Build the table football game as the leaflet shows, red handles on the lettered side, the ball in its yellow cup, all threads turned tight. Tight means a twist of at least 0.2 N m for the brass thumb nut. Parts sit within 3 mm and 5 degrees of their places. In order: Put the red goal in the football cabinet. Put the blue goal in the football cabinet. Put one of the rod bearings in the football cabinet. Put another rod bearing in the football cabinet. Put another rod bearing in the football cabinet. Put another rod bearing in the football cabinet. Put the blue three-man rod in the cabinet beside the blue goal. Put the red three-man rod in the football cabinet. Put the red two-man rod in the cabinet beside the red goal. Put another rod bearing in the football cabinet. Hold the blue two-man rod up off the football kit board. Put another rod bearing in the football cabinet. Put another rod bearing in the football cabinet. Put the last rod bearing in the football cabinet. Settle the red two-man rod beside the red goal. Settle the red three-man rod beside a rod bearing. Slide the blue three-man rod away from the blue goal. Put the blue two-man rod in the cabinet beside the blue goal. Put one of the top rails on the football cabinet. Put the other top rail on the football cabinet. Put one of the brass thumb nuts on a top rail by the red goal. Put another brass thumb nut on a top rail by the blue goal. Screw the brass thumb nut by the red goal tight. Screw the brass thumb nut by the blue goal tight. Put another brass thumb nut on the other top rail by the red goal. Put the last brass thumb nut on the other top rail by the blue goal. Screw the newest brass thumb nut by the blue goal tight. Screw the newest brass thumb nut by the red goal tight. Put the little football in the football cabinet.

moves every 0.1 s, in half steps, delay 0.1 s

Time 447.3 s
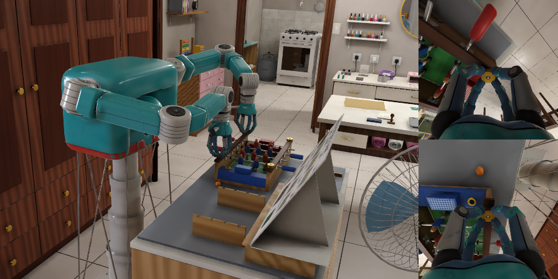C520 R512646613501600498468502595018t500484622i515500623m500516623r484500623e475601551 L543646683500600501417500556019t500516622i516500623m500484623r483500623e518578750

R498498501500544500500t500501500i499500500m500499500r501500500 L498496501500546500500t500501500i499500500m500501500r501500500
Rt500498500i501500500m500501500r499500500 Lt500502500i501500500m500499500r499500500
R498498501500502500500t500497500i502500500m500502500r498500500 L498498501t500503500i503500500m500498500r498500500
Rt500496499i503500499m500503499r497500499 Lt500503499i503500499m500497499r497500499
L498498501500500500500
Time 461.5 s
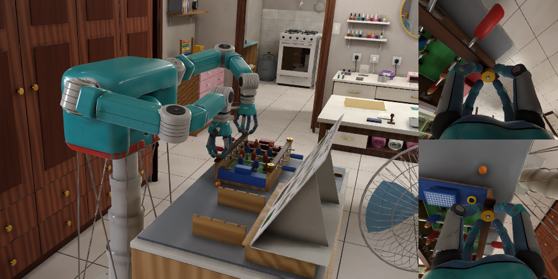C520 R512646613501600498440502580030t500478623i522500623m500522623r477500623e475600551 L543647684501600501404501528031t500522623i522500623m500478623r478500623e518578750

R500496500498390501500 L498498501499388498500
R498496501498388501500 L498498501499388498500
R498498501500390500500 L498498501499388498500
R500498500500390500500 L497496500499388498500e500496497
R500496500498388501500 L497496500500388500500
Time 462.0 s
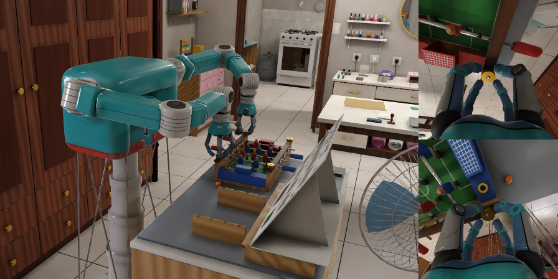C520 R512646613501600499402501480030t500478623i522500623m500522623r477500623e476595550 L543647684501600500434501424032t500522623i523500624m500478623r478500623e518578750

R498496501498388501500 L500498500500390500500
R498498501498390501500e499500498 L498498501502390499500
R498498501498390501500 L498498501500388497500
R497498500500388500500 L498498501500388497500
R498498501500390500500 L498498501499390498500
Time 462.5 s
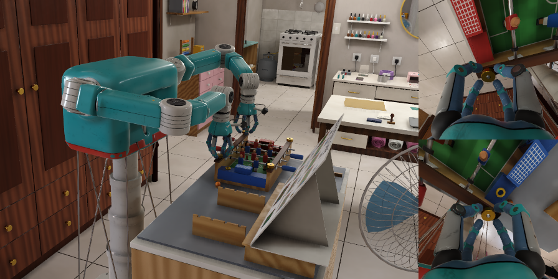C520 R512646613500600498457498410030t500478623i522500623m500522623r477500623e476594550 L543647684501600501521501402032t500522623i523500624m500478623r478500623e518578750

R498496501498390501500 L499496498499390498500e500494497
R498496501498388501500 L500496500499388498500
R499498498498390501500 L498496501500388500500
R499498498498390501500 L497498502500388500500
R498496501498390501500 L498498501502390499500
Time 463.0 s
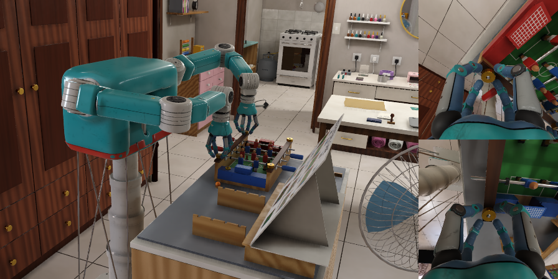C520 R512646613501600498555498417030t500478623i522500623m500522623r477500623e476592550 L543646684501600500595500468032t500522623i523500624m500478623r478500623e518578750

R498496501498388501500 L500498500502388499500
R500498500500414500500 L499498498499412498500
R500498500500458500500 L497498500499456498500
R498498501500488500500
hold
